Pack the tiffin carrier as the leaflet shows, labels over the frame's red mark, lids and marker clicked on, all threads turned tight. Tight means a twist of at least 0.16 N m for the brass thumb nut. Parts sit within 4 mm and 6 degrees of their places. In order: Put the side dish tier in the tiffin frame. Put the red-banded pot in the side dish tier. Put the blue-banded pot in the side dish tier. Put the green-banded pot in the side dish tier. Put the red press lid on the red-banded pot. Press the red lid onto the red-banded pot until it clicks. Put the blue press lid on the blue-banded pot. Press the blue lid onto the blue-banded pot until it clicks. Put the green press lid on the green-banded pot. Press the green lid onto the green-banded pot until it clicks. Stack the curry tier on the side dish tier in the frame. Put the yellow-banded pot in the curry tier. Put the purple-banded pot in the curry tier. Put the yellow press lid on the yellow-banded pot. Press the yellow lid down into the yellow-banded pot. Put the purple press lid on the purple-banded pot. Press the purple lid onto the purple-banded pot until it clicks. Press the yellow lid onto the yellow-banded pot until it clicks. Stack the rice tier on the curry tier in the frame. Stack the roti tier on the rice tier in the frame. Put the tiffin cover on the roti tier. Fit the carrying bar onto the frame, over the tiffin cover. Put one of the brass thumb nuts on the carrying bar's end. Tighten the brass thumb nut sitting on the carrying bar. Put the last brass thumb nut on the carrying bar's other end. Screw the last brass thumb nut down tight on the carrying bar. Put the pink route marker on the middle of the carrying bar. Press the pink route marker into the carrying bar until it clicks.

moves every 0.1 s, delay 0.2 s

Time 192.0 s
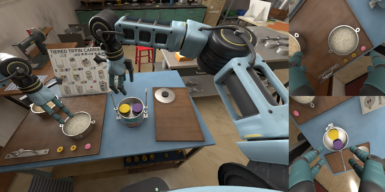C548 R479578338508600504522494597062t518461631i519539631m481539631r481461631e548530315 L404599321500600500583500445112t519582621i519416620m481416620r481584620e379546248 E485548

R501562498500491500500
R501568498
R501559498
R501545498
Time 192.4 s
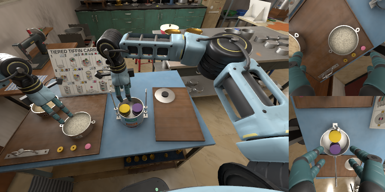C548 R478592338506600506490494599062t518461631i519539631m481539631r481461631e550536317 L404600321500600500583500445112t519582621i519416620m481416620r481584620e379546248 E485548

R501526498
R502512498
hold
hold
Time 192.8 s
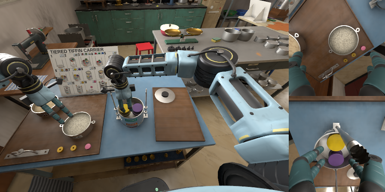C548 R478610338506600506489495599062t518461631i519539631m481539631r481461631e549544318 L404600321500600500583500445112t519582621i519416620m481416620r481584620e379546248 E485548

hold
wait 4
R501507500
R501515501
R501518500
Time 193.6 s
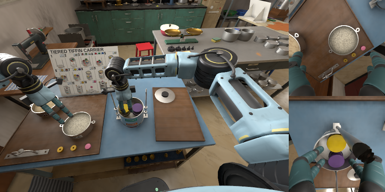C548 R478611338506600506489494599062t518461631i519539631m481539631r481461631e550545318 L404600321500600500583500445112t519582621i519416620m481416620r481584620e379546248 E485548

R501515500
R501511499
R501510499
hold
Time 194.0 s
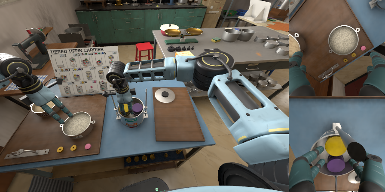C548 R478615338506600506489494599062t518461631i519539631m481539631r481461631e549547318 L404600321500600500583500445112t519582621i519416620m481416620r481584620e379546248 E485548

hold
hold
hold
Rt500505500i500495500m500495500r500505500
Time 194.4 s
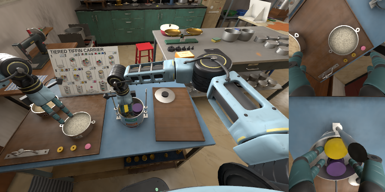C548 R478619338506600506489494599062t518461631i519539631m481539631r481461631e549549318 L404600321500600500583500445112t519582621i519416620m481416620r481584620e379546248 E485548

R502500499
Ri500495500m500495500r500505500
Rt500500499i500500499m500495500r500505500
Rm500495500r500505500
Rt500503500i500496500m500497500r500503500
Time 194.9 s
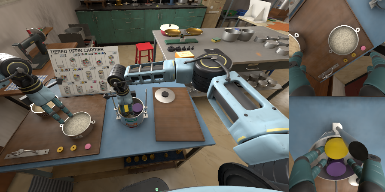C548 R479619338506600506489494599055t518464631i519536631m481534631r481465631e549549318 L404600321500600500583500445112t519582621i519416620m481416620r481584620e379546248 E485548

Rt500507500i500490500m500493499r500507499
Rt500511499i500484498m500488497r500512497
Ri500484497m500488497r500512497
Rt500513498i500481497m500489498r500511498
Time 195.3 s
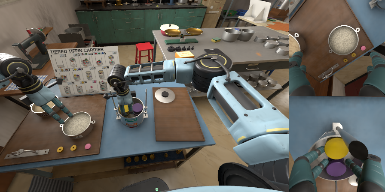C548 R479619338506600506489494599053t518465631i519535631m481528631r481471631e549549318 L404600321500600500583500445112t519582621i519416620m481416620r481584620e379546248 E485548

hold
Rm500496499r500504499
Rt500511498i500483497m500501500r500500501
Rt500510499i500485498m500504501r500497501
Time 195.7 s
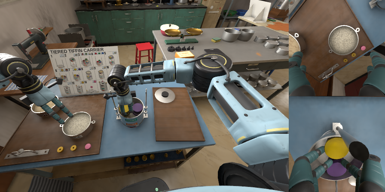C548 R479619338506600506489494599052t518466631i519535631m481517628r481482629e549549318 L404600321500600500583500445112t519582621i519416620m481416620r481584620e379546248 E485548

R501499500t500508499i500487498m500505501r500495501
R501497500i500488498
R501496500
R501496499t500509499i500485498m500499500r500502500
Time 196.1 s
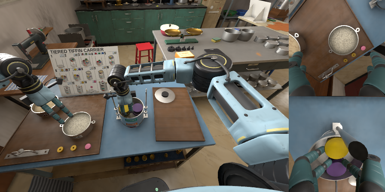C548 R479619338506600506489494599052t518466631i519535631m481520629r481479630e549549318 L404600321500600500583500445112t519582621i519416620m481416620r481584620e379546248 E485548

R501497499t500511498i500482497m500495499r500506499
Rt500512498i500481496m500494499r500507498
Ri500482497m500496499r500504499
Rt500510498i500484497m500501500r500499500
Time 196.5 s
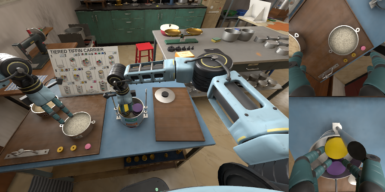C548 R478618338506600506489494599052t518467631i519535631m481519629r481481629e549548318 L404600321500600500583500445112t519582621i519416620m481416620r481584620e379546248 E485548

Rt500508499i500487498m500504501r500496501
Rt500506499i500489498m500506501r500494501
R501499499i500490498m500506501r500494501
Rt500507499i500488498m500502500r500498500
R501496499t500511498i500482497m500495499r500505499
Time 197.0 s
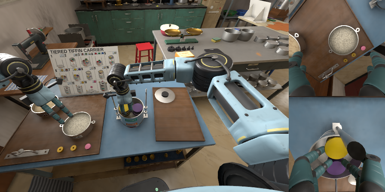C548 R478618338506600506489494599052t518466631i519535631m481520629r481480629e549548318 L404600321500600500583500445112t519582621i519416620m481416620r481584620e379546248 E485548

R502491499t500512498i500481496m500493498r500507498
R502484499
R502479499i500481496
R501480499i500481497
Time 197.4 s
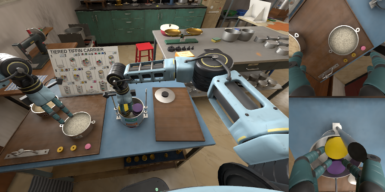C548 R478616338506600506489494599052t518467631i519535631m481519629r481481629e549547318 L404600321500600500583500445112t519582621i519416620m481416620r481584620e379546248 E485548

R501487500
hold
hold
hold
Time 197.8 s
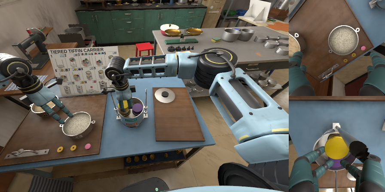C548 R479610338506600507489494599052t518467631i519535631m481516627r481484628e550545318 L404600321500600500583500445112t519582621i519416620m481416620r481584620e379546248 E485548

hold
R502508499
R502515499
R502518499
